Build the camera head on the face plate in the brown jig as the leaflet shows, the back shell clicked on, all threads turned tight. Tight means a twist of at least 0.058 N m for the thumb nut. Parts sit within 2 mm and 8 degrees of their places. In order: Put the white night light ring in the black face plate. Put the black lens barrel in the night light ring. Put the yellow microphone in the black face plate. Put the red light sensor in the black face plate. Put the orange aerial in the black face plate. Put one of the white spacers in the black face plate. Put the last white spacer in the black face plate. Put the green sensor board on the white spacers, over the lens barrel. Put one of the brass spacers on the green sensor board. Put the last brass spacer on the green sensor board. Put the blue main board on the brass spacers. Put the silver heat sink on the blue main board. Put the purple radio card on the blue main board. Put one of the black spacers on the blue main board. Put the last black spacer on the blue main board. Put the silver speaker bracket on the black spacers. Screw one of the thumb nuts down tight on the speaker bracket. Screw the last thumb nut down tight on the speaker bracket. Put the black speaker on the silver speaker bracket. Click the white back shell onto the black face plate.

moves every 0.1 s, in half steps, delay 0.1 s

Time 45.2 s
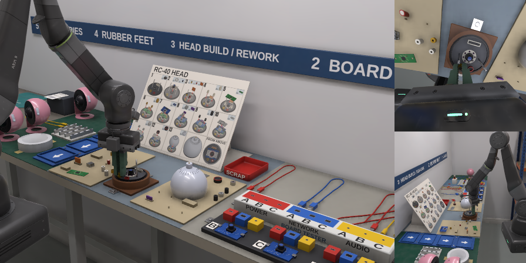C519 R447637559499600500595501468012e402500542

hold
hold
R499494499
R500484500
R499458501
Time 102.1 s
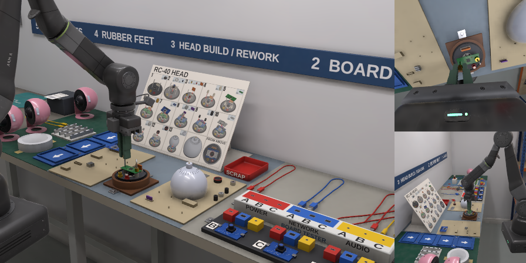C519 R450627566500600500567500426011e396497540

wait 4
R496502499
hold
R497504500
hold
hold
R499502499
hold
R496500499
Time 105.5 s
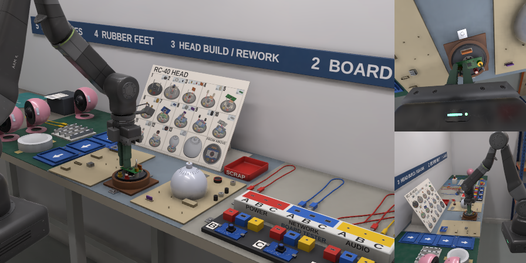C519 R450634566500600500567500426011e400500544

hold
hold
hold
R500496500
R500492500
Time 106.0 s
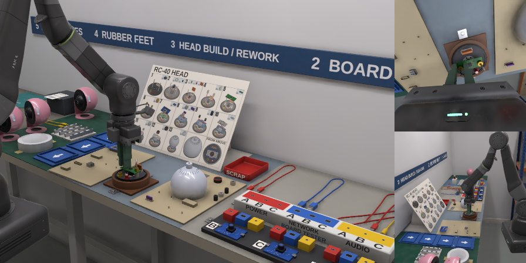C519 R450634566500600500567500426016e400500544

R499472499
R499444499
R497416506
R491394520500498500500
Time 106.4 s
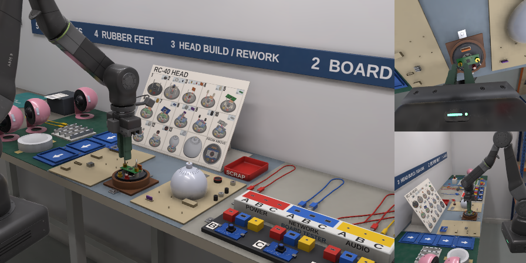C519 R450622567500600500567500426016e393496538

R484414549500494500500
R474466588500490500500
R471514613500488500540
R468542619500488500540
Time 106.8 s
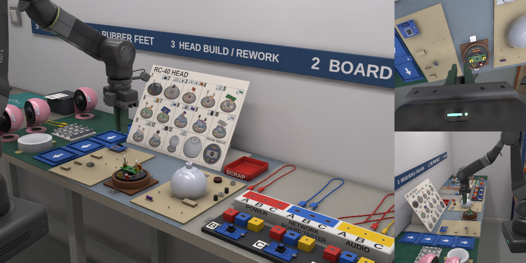C519 R445613584500600500572499431016e388496540

R468554616501490501540
R468558613501488501540
R470560612501488501540
R468562610501490499540
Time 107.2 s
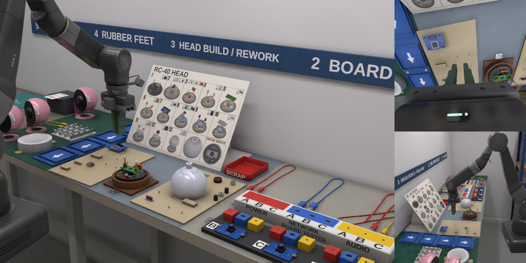C519 R438625609500600499578500437016e392504560

R473562595501490499540
R480560571503492500540
R490548541501496501500
R497528517
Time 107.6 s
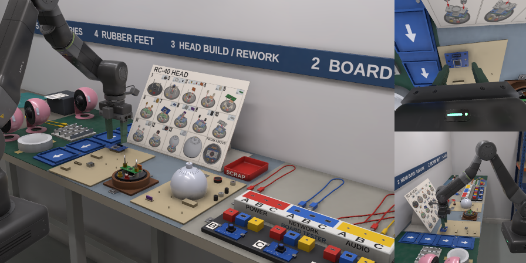C519 R434638626500600499581500442056e393513575

R497512503
hold
hold
hold
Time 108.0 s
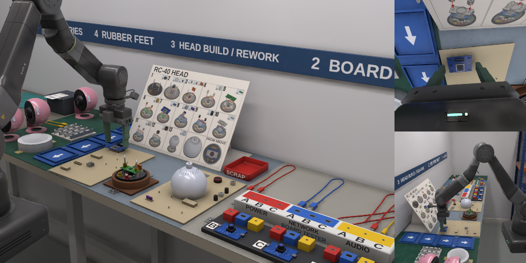C519 R434639626500600499581500442074e393514576

R501498499
hold
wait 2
R499508499
R499516499
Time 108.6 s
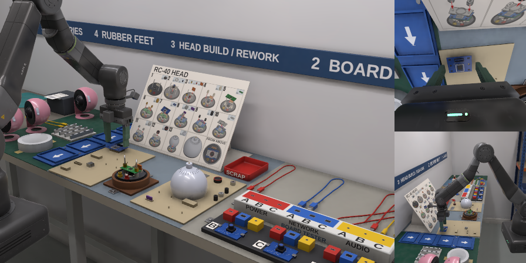C519 R434639626500600500581500442074e394515576

R500516500
R500512500
hold
hold
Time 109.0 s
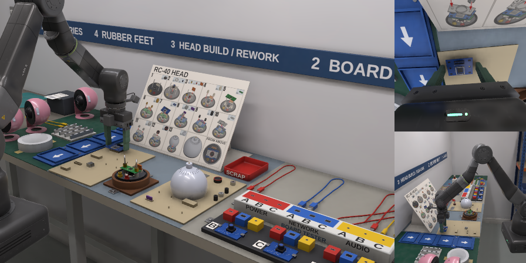C519 R434643627500600499581500442074e394516578

R499498499501500499484
hold
hold
hold
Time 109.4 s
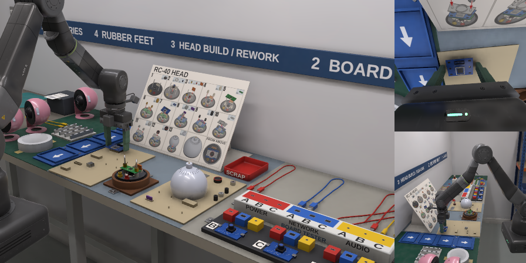C519 R434643627500600500581500442074e394516578

hold
hold
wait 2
R500494497
R500488494
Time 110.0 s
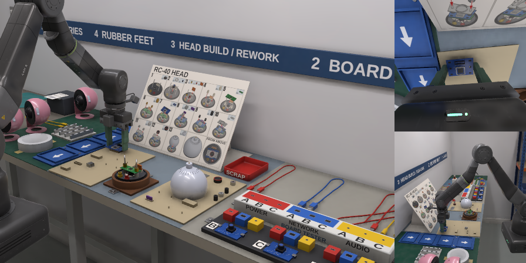C519 R434643627500600500581500442063e394516577

R506474475
R516462451
R526458421
R532460398499502501500
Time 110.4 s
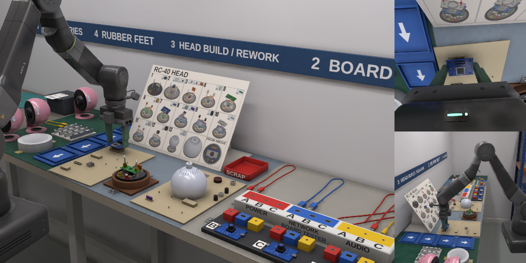C519 R436637619500600500581500442063e394510569

R535462387
R537462384500502500500
R537462384499504499500
R536464383
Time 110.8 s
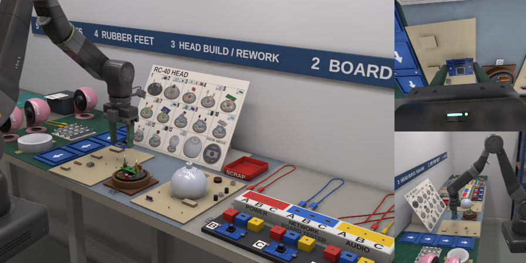C519 R444628594500600501580501440063e395501552

R535466384499502499500
R535472390
R530488408499502499500
R522504431
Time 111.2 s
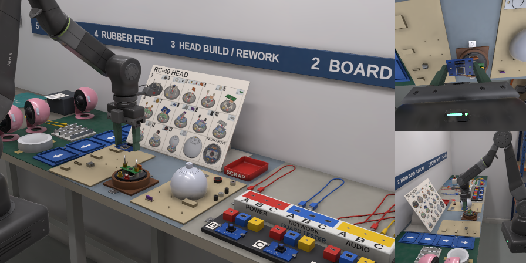C519 R452622570500600501579500439063e395497539

R512512463
R504510487
hold
hold
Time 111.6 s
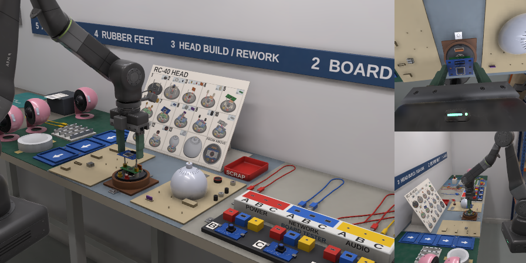C519 R455624563500600500579500439063e397497538

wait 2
R497504500503500500500
R497510500
R499510499501500499500
R499510499
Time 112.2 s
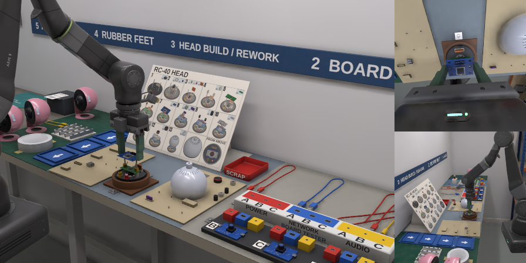C519 R455625563501600501579500438063e398497538

R499512499
R497512500
R497506500
hold
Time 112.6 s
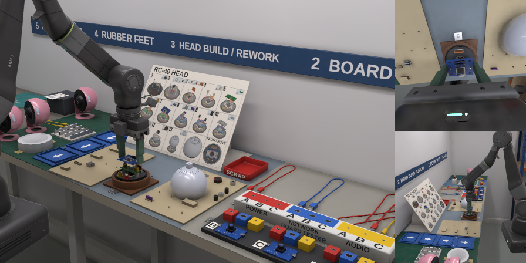C519 R454628563501600501579500439063e399498539

hold
R499510499
R499520499
R497520500
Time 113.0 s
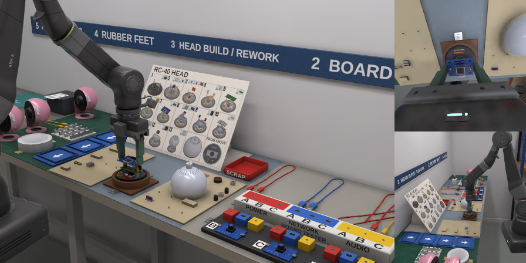C519 R454630563501600501579500439063e401499540

R497512500
hold
R499500499
hold
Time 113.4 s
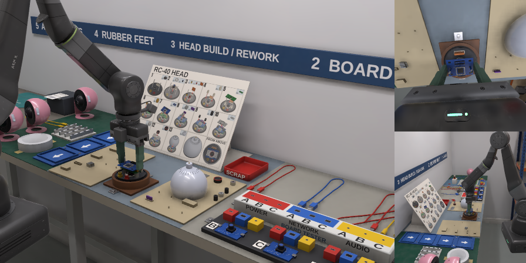C519 R454632563501600501579500439063e401500541

hold
hold
R499500499500500500510
R499500499500500500504
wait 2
R499500501
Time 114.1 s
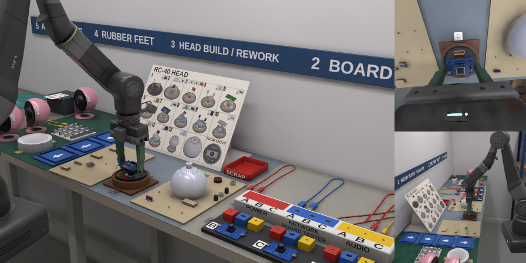C519 R454632563501600501579500439073e402500541

hold
R497496500
R499490499
R499472499
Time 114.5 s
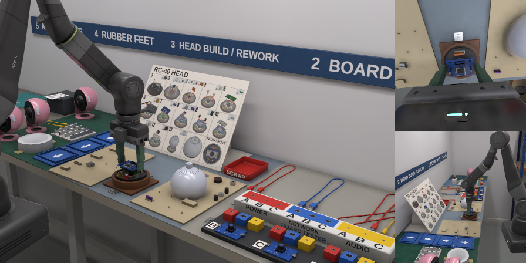C519 R454632563501600501579500439067e401499541

R497442500
R479436515500502500500
R443458542500506500500
R418494562499508501461
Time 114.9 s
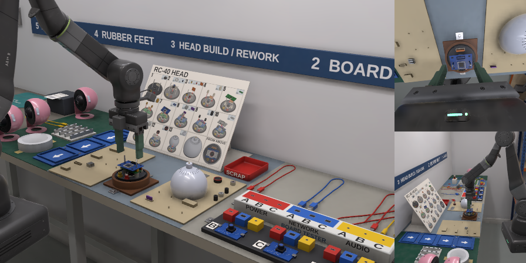C519 R451621565501600501578500437067e391495536

R408532569499508501500
R408554572500506500500
R408562572501506501500
R416560563500506503500
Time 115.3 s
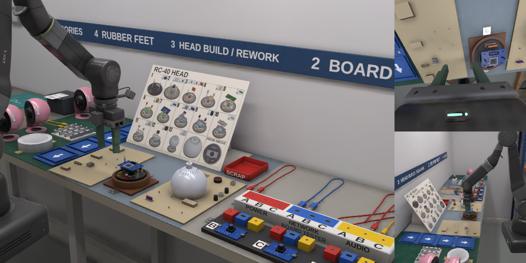C519 R431628581501600500574499433038e387497547

R433554549500506503500
R456542532501504501500
R479526515
R493512504
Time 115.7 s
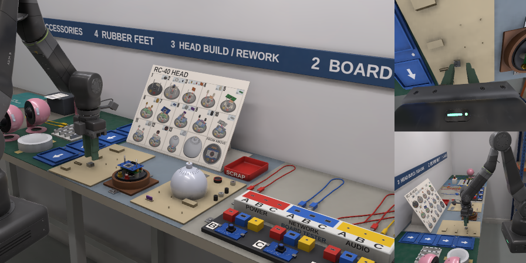C519 R419639591500600500572500431028e385501557

hold
hold
hold
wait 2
R499508499500502500500
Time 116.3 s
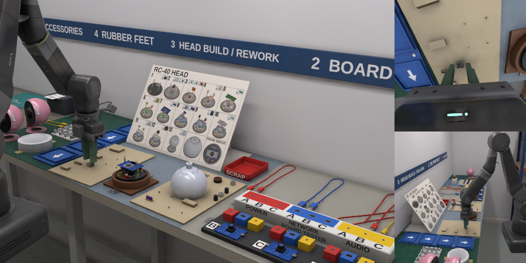C519 R418640591500600500572500431028e386501558

R499516499
R499516499
R500512497
hold
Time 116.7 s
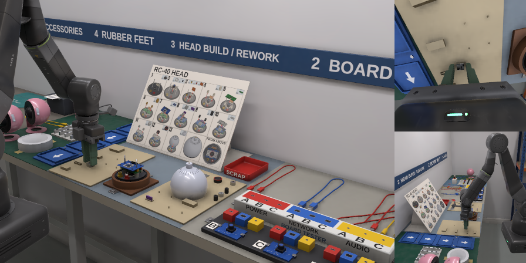C519 R418643591500600500571500430028e387503560

hold
R499500499500502500483
hold
hold
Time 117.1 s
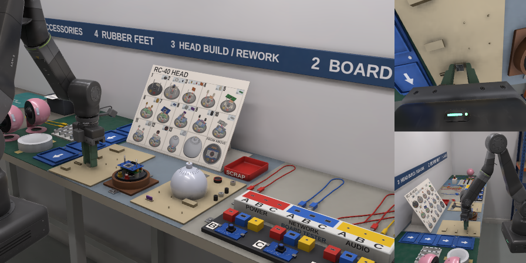C519 R418644591500600500571500429028e387503561

hold
hold
hold
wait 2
R499496499
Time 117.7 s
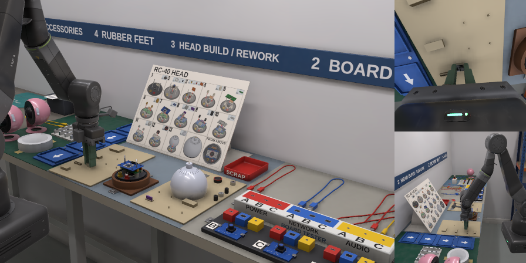C519 R418644591500600500571500429017e387503561

R500490497
R507480493500508500500
R517470486500520500500
R534458469500542500500
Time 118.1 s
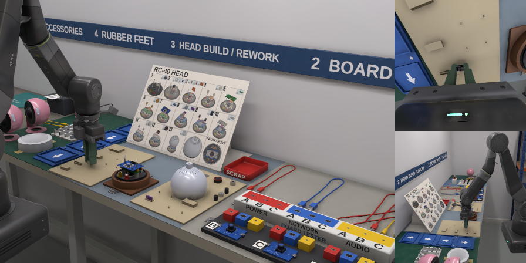C519 R420640589500600500565500424017e387501557

R553446454500564500500
R565442441500580500500
R574442435499588499500
R575442434499590499500
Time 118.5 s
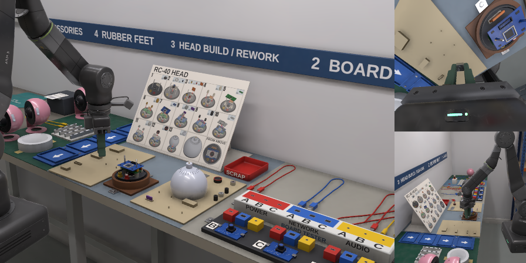C519 R434627577499600500513500401017e388496543

R574446435499590499500
R572468437499588499500
R568496441499580499500
R545530461499554499500
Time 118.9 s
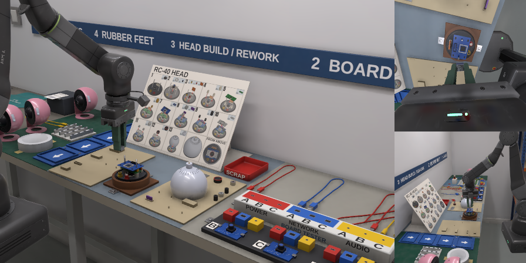C519 R450620563499600500449500414017e392495535

R523550483499528499500
R506538494
R499516499
R497504500
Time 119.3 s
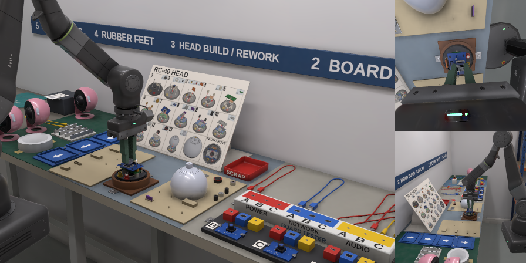C519 R453628561500600500439500421017e398498539

hold
hold
hold
R499504499
R499508499
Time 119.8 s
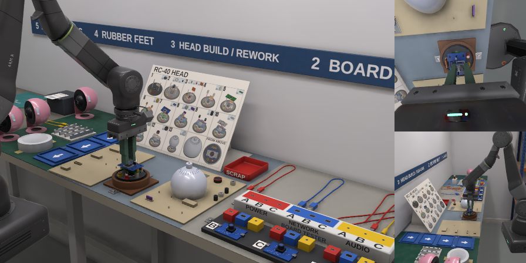C519 R453629561500600500439500421017e399498539

R499508499
R497506500
R497504500
hold
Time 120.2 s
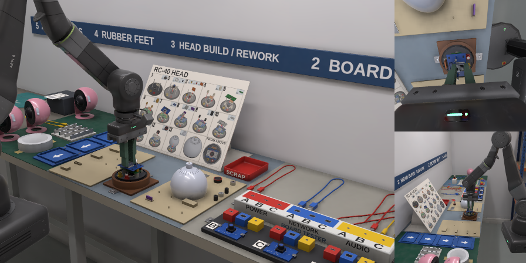C519 R453630561500600500439500421017e400499540

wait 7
R497500500500500500510
R497500500500500500505
hold
hold
hold
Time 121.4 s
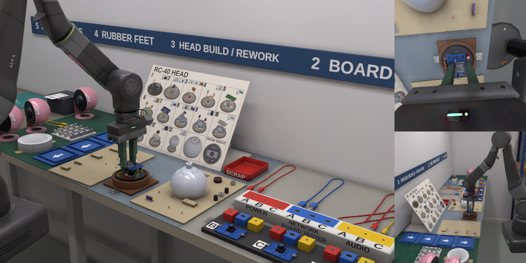C519 R453630561500600500439500421022e400499540

hold
R499496499
R499492499
R500476500
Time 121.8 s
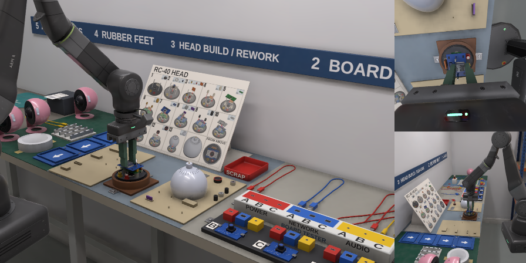C519 R453630561500600500439500421022e399498540

R500450497500496500500
R507440484500478500500
R520446469500448500500
R530474456500426500508
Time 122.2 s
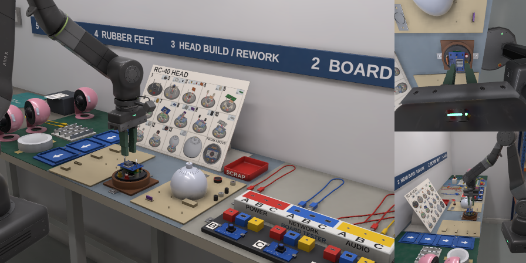C519 R455619558500600500456500410022e394495533

R533512451500414500500
R533538448500410500500
R534550446500410500500
R534554446500410500500
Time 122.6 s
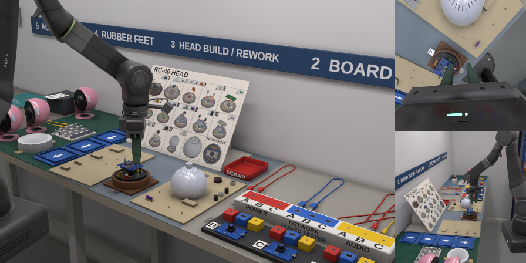C519 R463625546500600500521501402030e402498532

R533554448500410500500
R529552455499420499500
R523548463499436499500
R513536476499458499500
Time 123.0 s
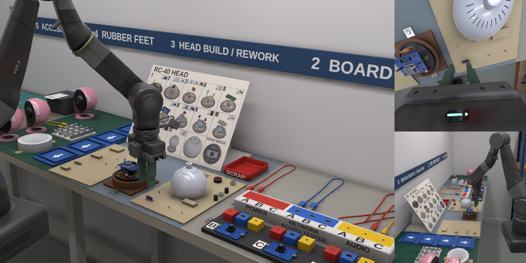C519 R470637536499600500573501431030e415504532

R506520489501480499500
R500508497
R499500499499498499500
R497498500
